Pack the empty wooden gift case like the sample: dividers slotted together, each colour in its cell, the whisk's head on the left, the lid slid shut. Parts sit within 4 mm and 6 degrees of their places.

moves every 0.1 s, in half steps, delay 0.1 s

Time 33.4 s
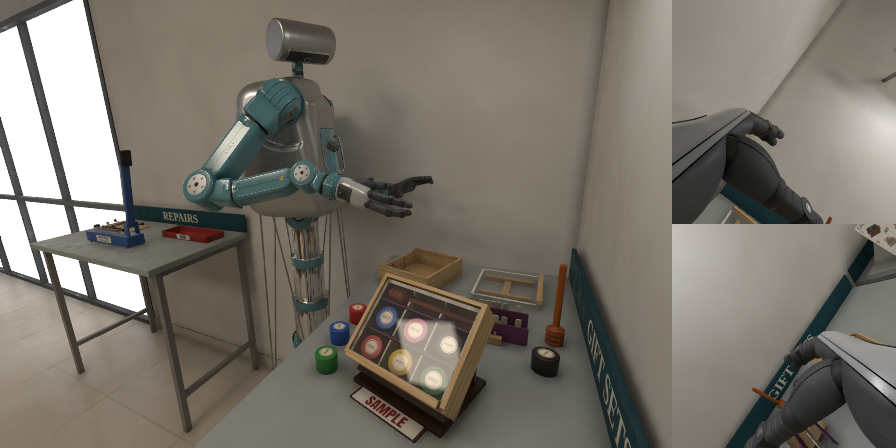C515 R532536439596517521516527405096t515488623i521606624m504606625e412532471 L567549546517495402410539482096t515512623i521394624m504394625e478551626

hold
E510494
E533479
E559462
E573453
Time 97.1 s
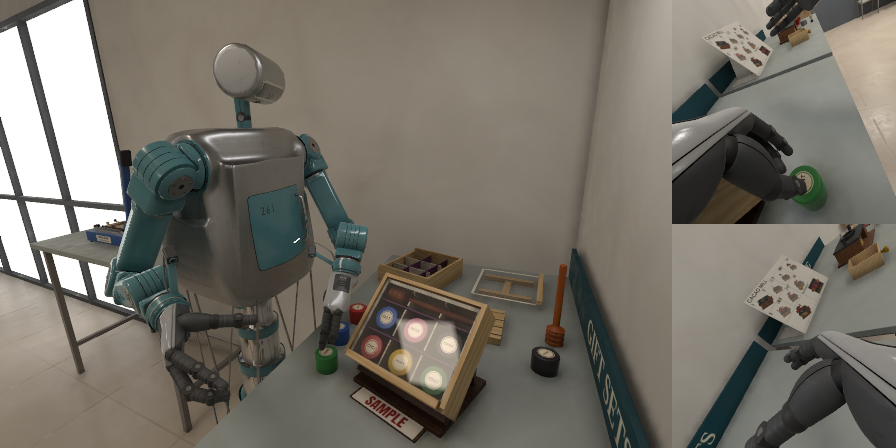C515 R460572353598517490486527405096t515488623i521606624m504606625e372577436 L488604408474597498502502600031t515482627i520420628m505453611e502578502

Lt500523496m501501474
Lt500512497
Lm500500495
hold
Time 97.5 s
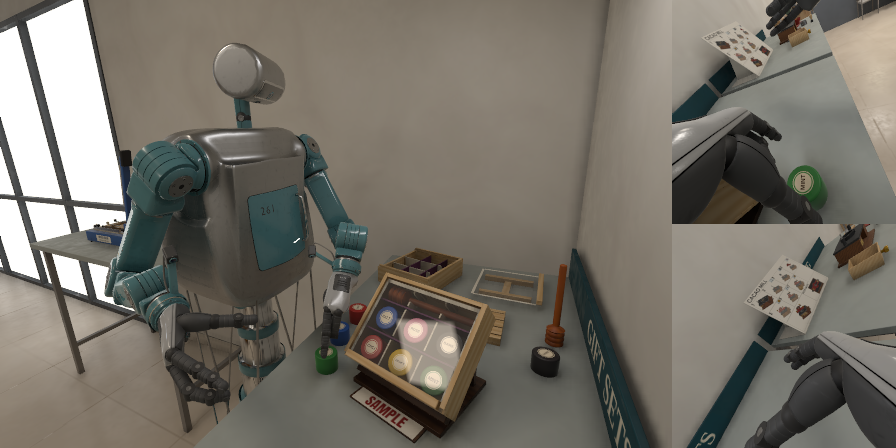C515 R460572353598517490486527405096t515488623i521606624m504606625e372577436 L488604408474597498502502600070t515511623i516395624m506457577e502578502

hold
Lt500496501i499509502m500500499
Lt500491502i499514502
Lt500489501i500516501
Lt500487500
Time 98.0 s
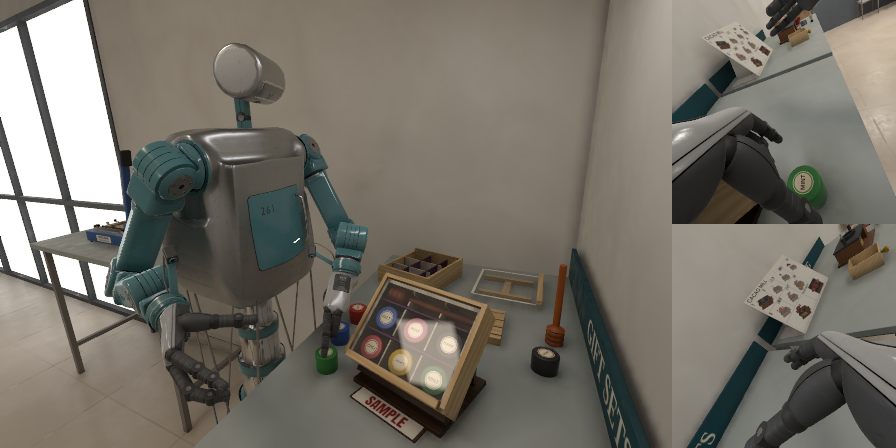C515 R460572353598517490486527405096t515488623i521606624m504606625e372577436 L488604408474597498502502600064t515509624i515402625m506456575e502578502

Lt500490500i500503500
Lt500496500i500505500
Lt500499500i500501500
Lt500496500i500504500
L498502500t500498500i500498500
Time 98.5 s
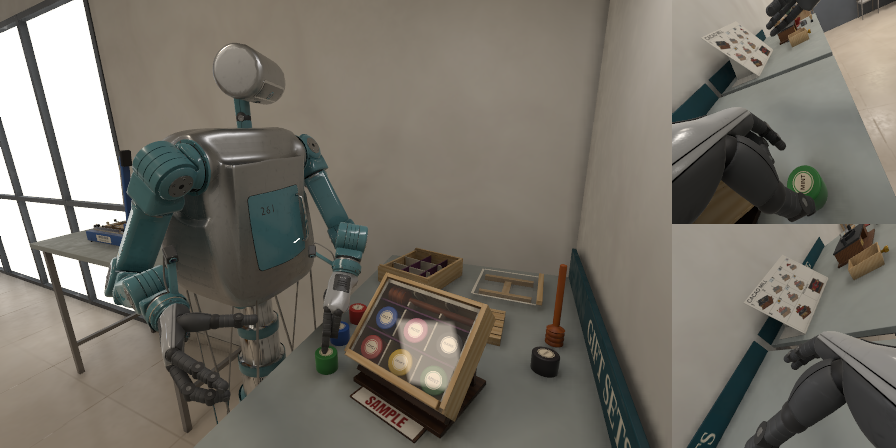C515 R460572353598517490486527405096t515488623i521606624m504606625e372577436 L488604408474597498502502600046t515496625i515414625m506456575e502578502

L498508502t500499500
L501518504
L501528504
L500534502
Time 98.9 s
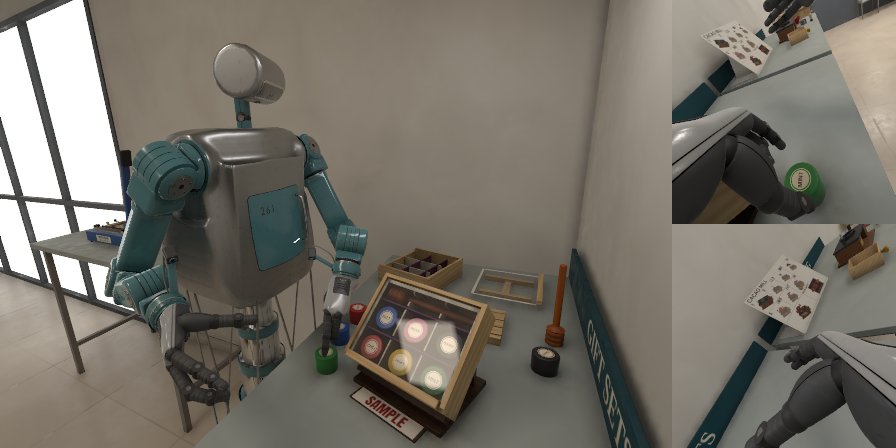C515 R460572353598517490486527405096t515488623i521606624m504606625e372577436 L488606408474597498502502600045t515494625i515412626m506456575e502579502

L500534502
L500526500
L500518500
L500510500
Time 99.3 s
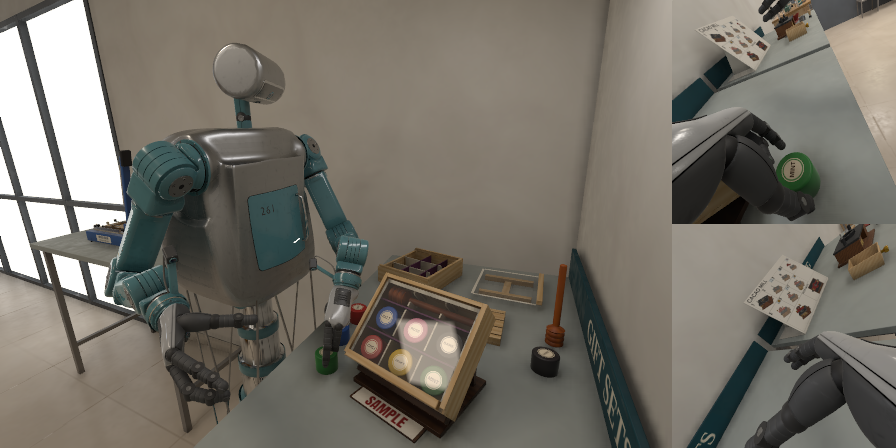C515 R460572353598517490486527405096t515488623i521606624m504606625e372577436 L488613408474597498502502600045t515494625i515412625m506456575e501580504

L500506500
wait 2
Li500501500
Lt500496500i500504500
hold
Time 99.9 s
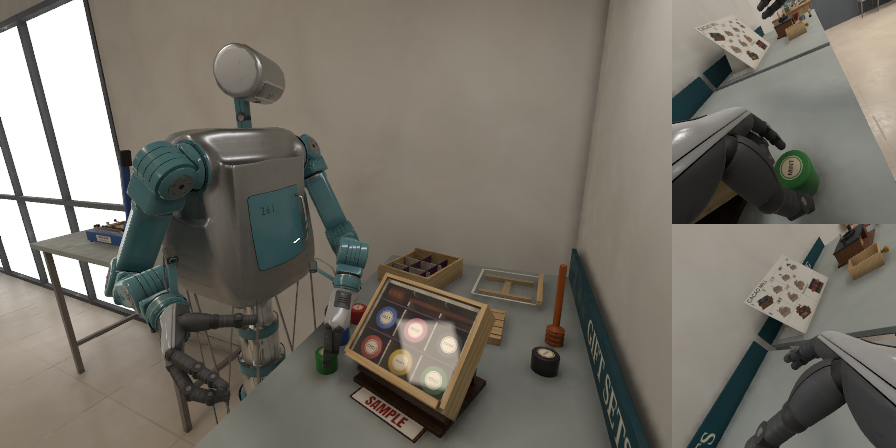C515 R460572353598517490486527405096t515488623i521606624m504606625e372577436 L488614408474597498502502600045t515494625i515413625m506456575e500580504

Li500505500
Lt500497500i500505500
Lt500497500i500505500
Lt500497500i500505500
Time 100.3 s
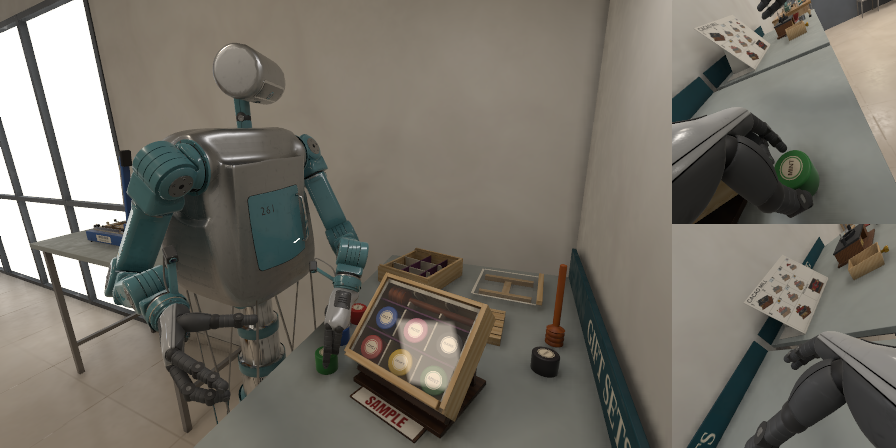C515 R460572353598517490486527405096t515488623i521606624m504606625e372577436 L488614408474597498502502600038t515490625i515419626m506456575e500580504

Lt500497500i500505500
Lt500497500i500505500
Lt500496500i500505500
Lt500496500i500505500
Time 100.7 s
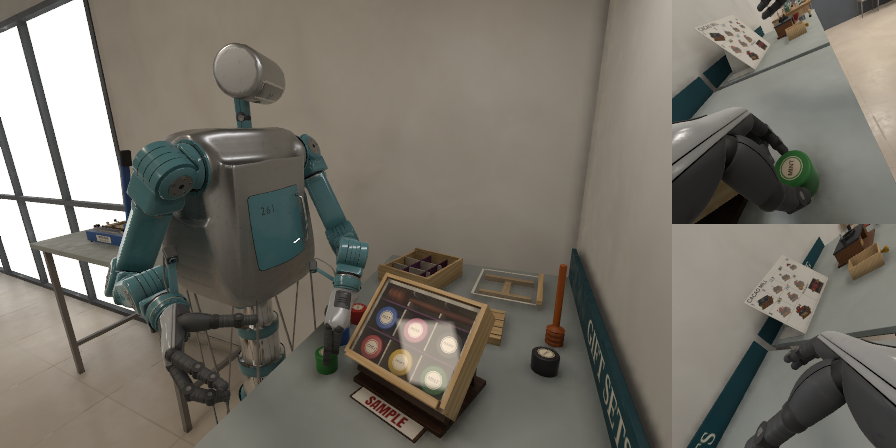C515 R460572353598517490486527405096t515488623i521606624m504606625e372577436 L488614408474597498502502600032t515487625i515424626m506456575e500580504

Lt500500499i500501500
Lt500496499i500505499m500500499
Lt501494500i501507499m500500497
hold
L500492500t501492500i501507499m500500497
L500482500t500492499m500500497
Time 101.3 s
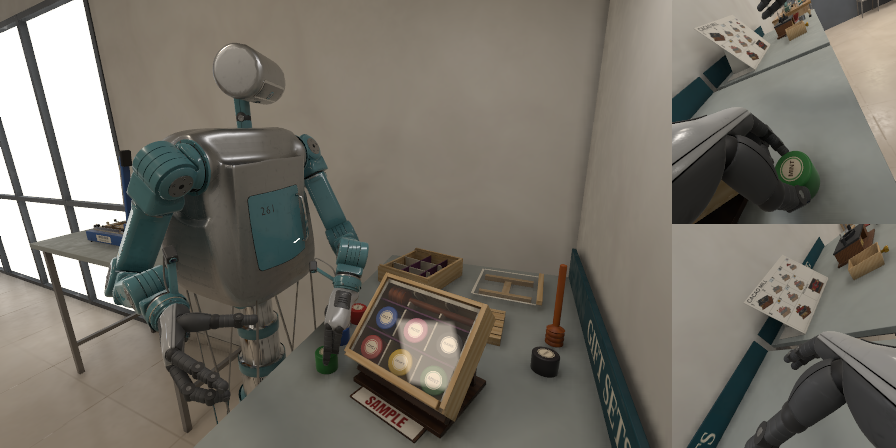C515 R460572353598517490486527405096t515488623i521606624m504606625e372577436 L488614408474597498502502600030t515486625i515426625m506456572e500580504

L503466508m500500497
L509450517m500500497
L520446538
L533448560m500500497
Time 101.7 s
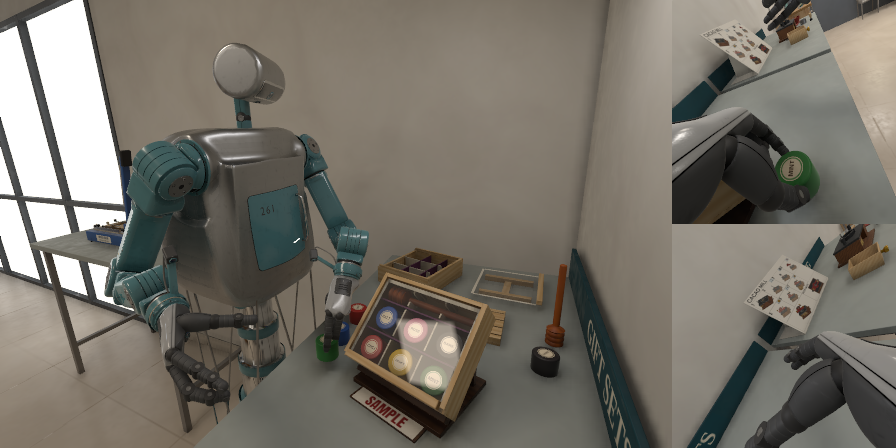C515 R460572353598517490486527405096t515488623i521606624m504606625e372577436 L489606411474597498502503600029t515485624i515426625m506456568e502580505

L542454579e554488565
L545458588e558482577
L546462592m500499498
L548464592
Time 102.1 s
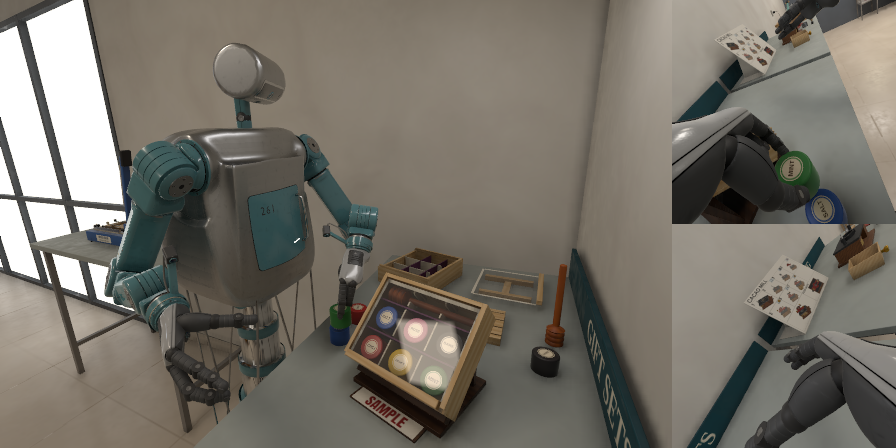C515 R460572353598517490486527405096t515488623i521606624m504606625e372577436 L498596428475597498502503600029t515485624i515426625m506456566e511578517

L548472594
L550478596
L551482598
L550484596
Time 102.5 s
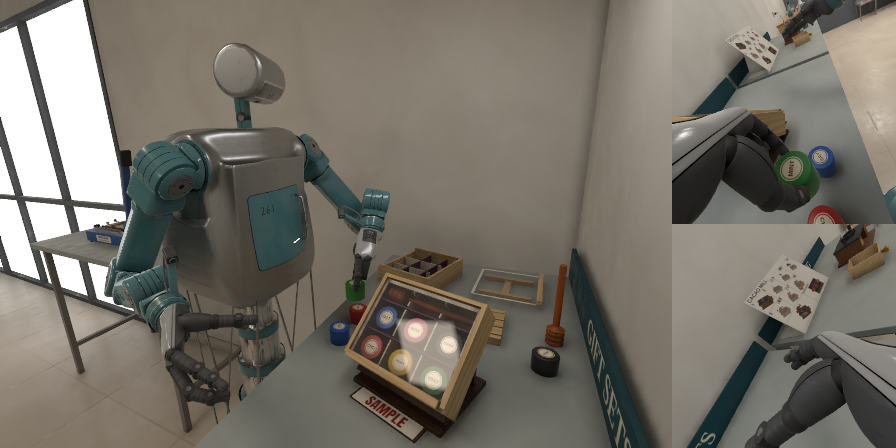C515 R460572353598517490486527405096t515488623i521606624m504606625e372577436 L508590448474597498502503600030t515485624i515426625m506455564e517574536

L550486596
L550488596
L550488596e491456590
L548490596
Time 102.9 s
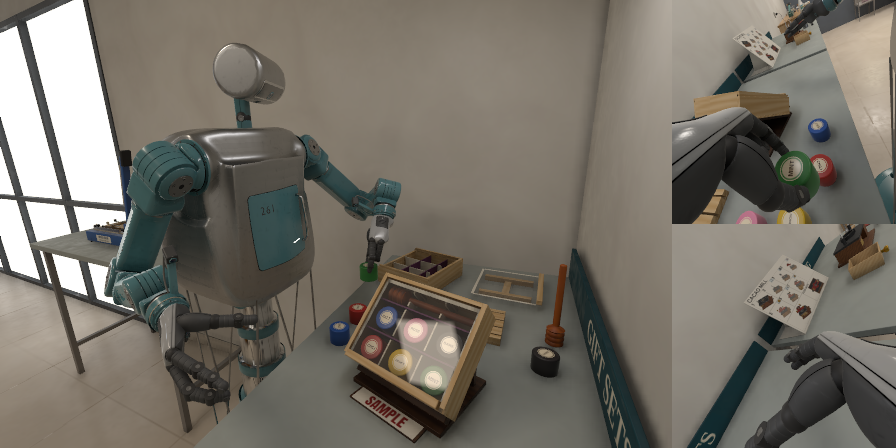C515 R460572353598517490486527405096t515488623i521606624m504606625e372577436 L519587468474597498502503600030t515485624i515426625m506455564e518566557

L548494596e479454578
L551498598e474452572
L553504597e473450567
L551508598e474448558
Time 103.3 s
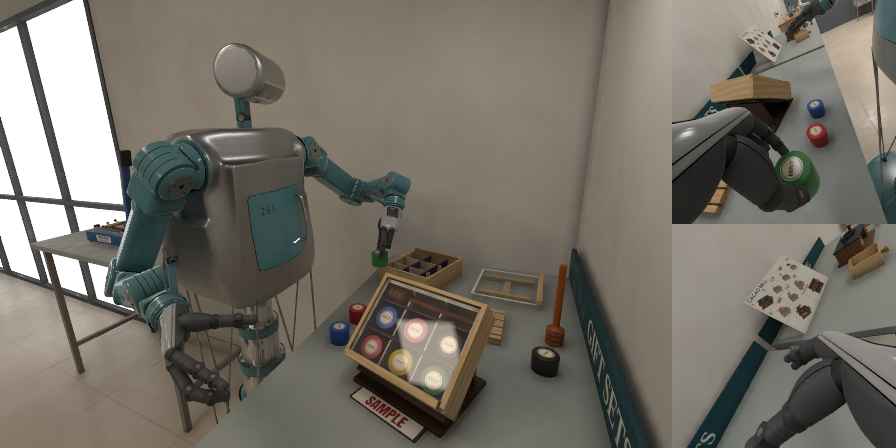C515 R460572353598517490486527405096t515488623i521606624m504606625e372577436 L529586489474597498502503600030t515485624i515426625m506455564e513556574

L550514596
L548518594
L543524585
L534528568
